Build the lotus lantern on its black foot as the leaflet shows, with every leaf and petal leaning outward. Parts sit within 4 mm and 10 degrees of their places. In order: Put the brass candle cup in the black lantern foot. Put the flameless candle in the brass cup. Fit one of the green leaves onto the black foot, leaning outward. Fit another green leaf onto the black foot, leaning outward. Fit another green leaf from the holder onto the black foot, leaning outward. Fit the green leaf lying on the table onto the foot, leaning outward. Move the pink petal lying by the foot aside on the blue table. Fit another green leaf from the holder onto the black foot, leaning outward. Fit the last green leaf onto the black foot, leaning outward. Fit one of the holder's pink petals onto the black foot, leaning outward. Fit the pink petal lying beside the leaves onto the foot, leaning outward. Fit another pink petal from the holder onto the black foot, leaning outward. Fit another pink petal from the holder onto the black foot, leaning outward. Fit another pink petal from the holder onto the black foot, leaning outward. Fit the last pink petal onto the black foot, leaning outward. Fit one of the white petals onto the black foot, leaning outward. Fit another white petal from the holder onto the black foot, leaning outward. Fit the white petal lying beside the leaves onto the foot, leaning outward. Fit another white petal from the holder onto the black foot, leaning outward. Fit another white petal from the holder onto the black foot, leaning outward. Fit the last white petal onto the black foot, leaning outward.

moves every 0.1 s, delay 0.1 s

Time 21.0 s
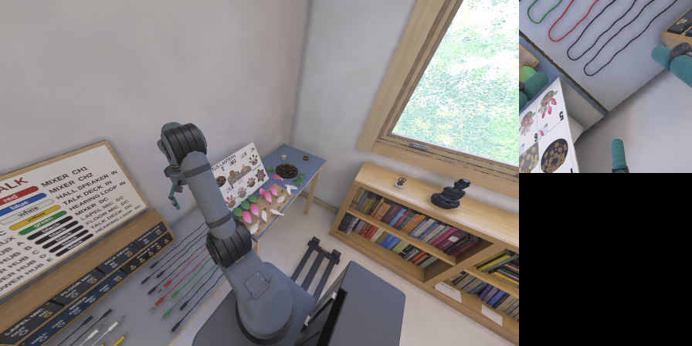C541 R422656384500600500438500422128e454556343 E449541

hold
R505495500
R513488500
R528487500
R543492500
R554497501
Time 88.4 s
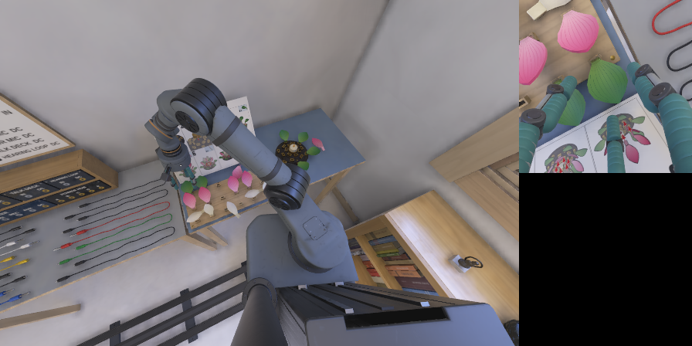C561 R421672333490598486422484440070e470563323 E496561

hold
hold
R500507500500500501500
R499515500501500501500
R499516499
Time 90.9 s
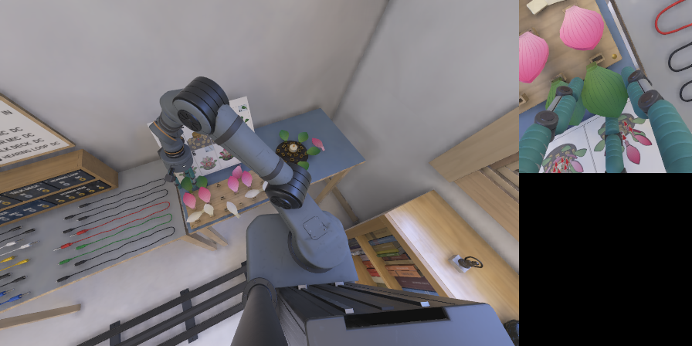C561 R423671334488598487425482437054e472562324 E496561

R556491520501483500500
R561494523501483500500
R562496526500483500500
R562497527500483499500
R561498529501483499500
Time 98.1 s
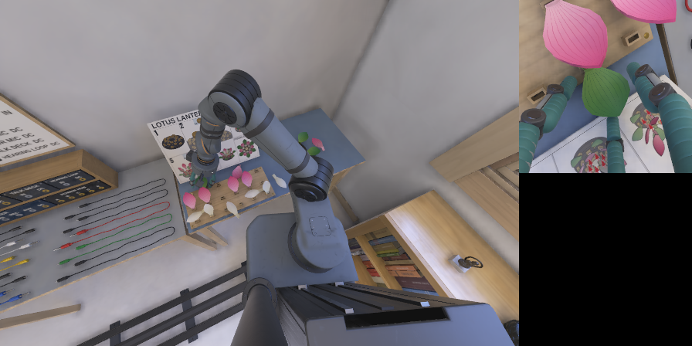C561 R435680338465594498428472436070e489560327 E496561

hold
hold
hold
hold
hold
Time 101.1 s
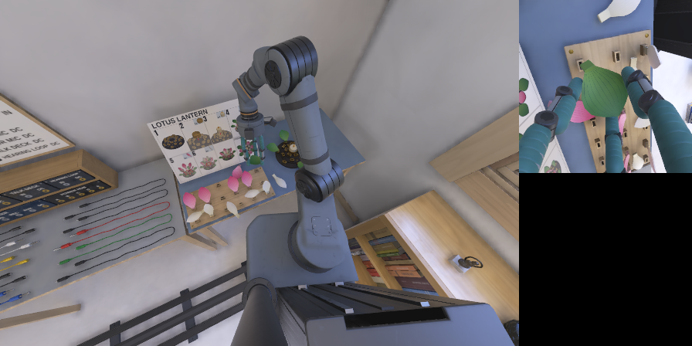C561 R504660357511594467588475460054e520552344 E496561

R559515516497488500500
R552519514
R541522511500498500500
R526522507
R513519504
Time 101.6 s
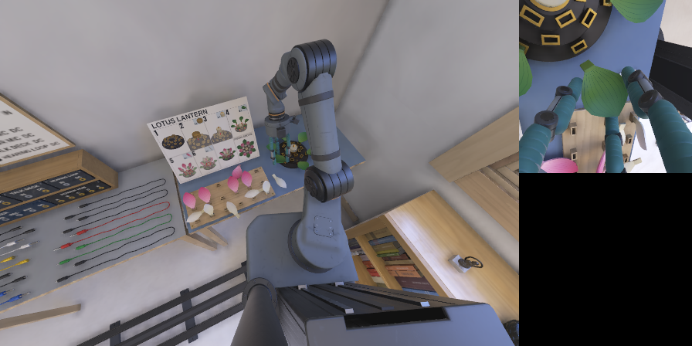C561 R527669363514592464593475471054e531557351 E496561

R504510502
R500503500
hold
hold
R500503502
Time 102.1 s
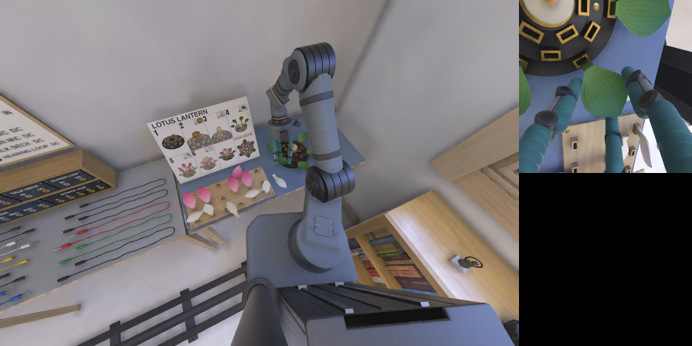C561 R529673364514593465592475471054e532559354 E496561

R500507502499500500500
R500507501
R500505501
R500504500
R500505500
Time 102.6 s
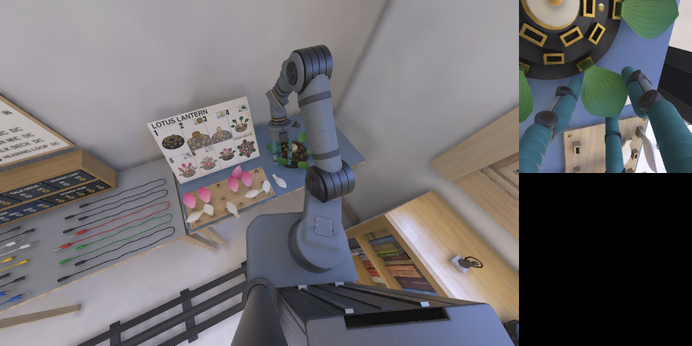C561 R529676364514592464592475472054e531561356 E496561

hold
hold
hold
R500503500501499499500
R500506499502499498514
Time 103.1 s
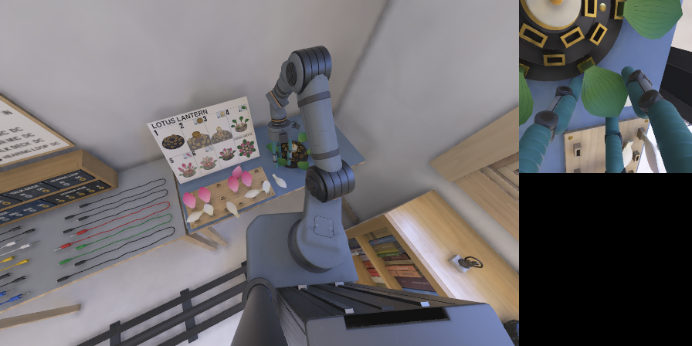C561 R529677364514592465592475472054e531562357 E496561

hold
R500501500
hold
hold
hold
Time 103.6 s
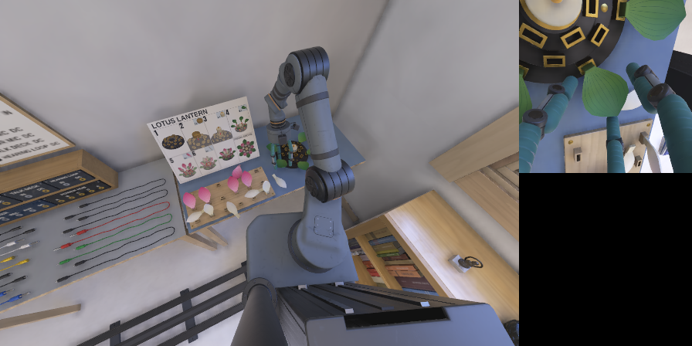C561 R529679364516593466592474472068e530562357 E496561

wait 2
R498493503
R497485505500501500500
R496480505502507498500
R494477504503515495500
R491474503505524492500
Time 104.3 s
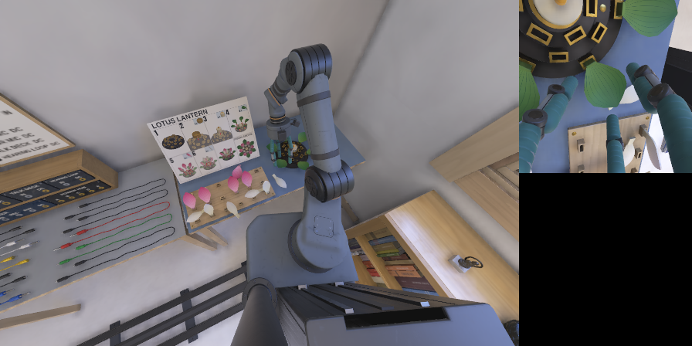C561 R528672366515593467589473465068e530558353 E496561

R489472501507532490500
R488472499508535490500
R487473498508536490500
R486476498507537490500
R485478498507537490500
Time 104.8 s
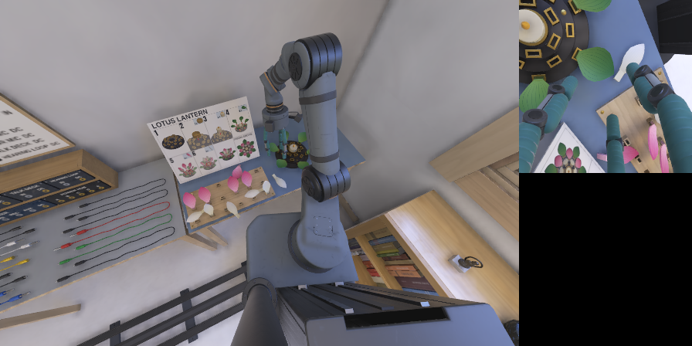C561 R522658366513595471552469421068e530551345 E496561

R485480498507537491500
R484481497506536491500
R484484496506536492500
R483486497506536492500
R483488496506535493500
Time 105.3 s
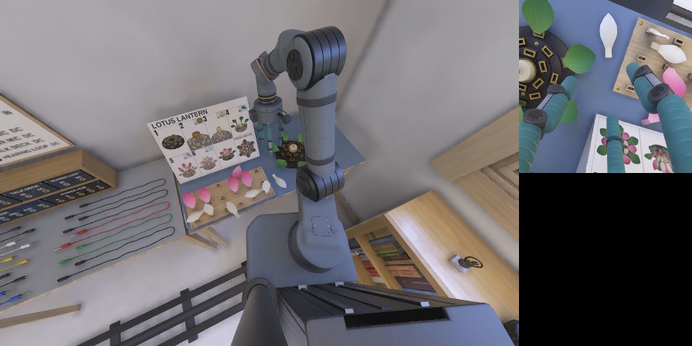C561 R514647365511596476484478404068e528545337 E496561

R483490496506534493500
R483492496505535493500
R482494496505534494500
R482497496505533495500
R482499496505533495500
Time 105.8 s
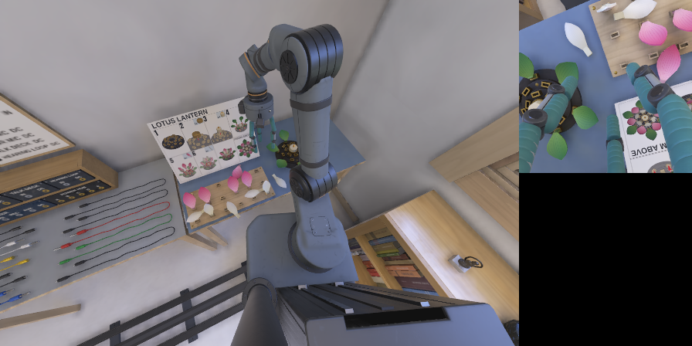C561 R503642362509598480422495438068e523543331 E496561

R482501496505533495500
R481504496505533495500
R480507495505532496500
R479510495505531496503
R478514494504530497500
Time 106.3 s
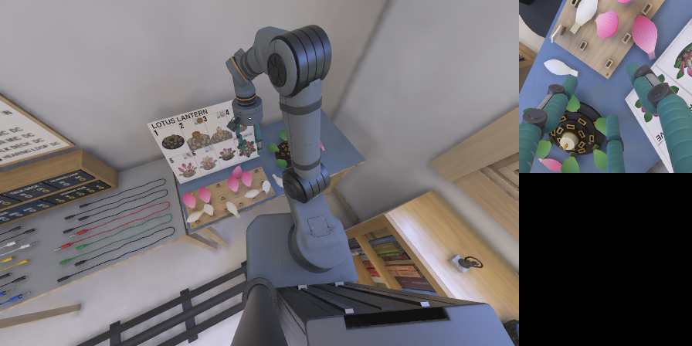C561 R494644360507598484401505489068e518542329 E496561

R476521494504528498500
R473534493503519498500
R470545492501509499500
R473548492501503500500
R480545494
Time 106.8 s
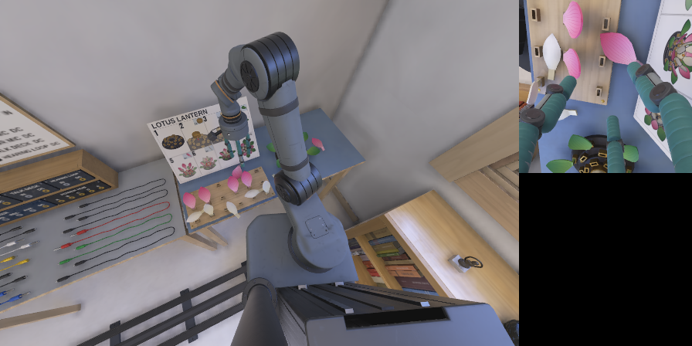C561 R479662356507599486405510530071e500549334 E496561

R489535496
R495525498
R498513499
hold
hold
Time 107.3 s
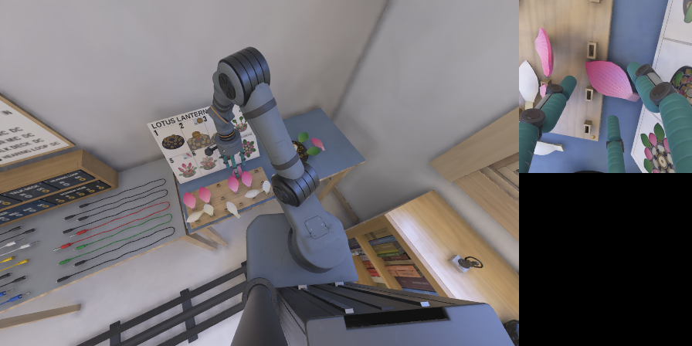C561 R474676354506599487405510531071e493555338 E496561

hold
R501511498
R502522497499500501500
R502524497
R501518498
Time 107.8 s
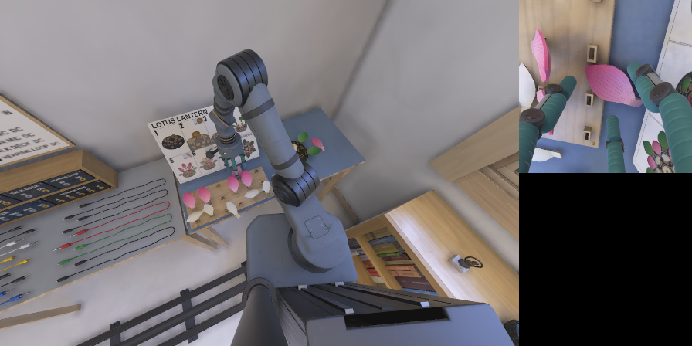C561 R474680353505599487405509530071e492557340 E496561

R500510498
R500503499
hold
R501500500500500500472
R500500500
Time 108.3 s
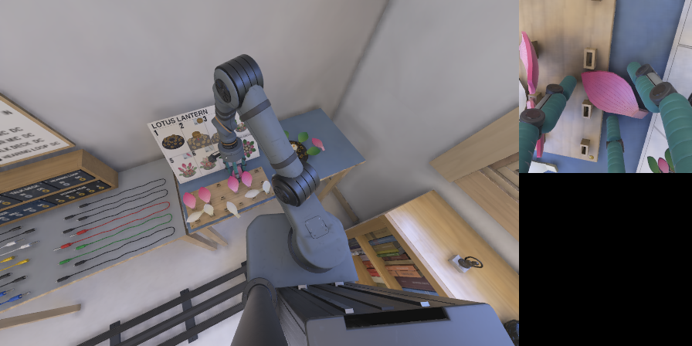C561 R475685353505599487405509530071e490560342 E496561

hold
hold
hold
hold
hold
